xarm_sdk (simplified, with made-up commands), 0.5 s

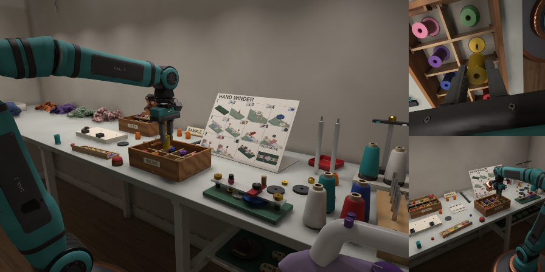R 463 110 938, 0 0 -100, -93 -36 0, 26. Base. Camera 62 -814 1220, 51 82 -26, 85 -53 -1
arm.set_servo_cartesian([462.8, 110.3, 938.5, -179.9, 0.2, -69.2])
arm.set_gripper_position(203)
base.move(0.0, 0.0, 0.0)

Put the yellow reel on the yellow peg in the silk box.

arm.set_servo_cartesian([462.7, 110.4, 889.2, -179.9, 0.2, -69.2])
arm.set_gripper_position(0)
base.move(0.0, -0.2, 0.0)
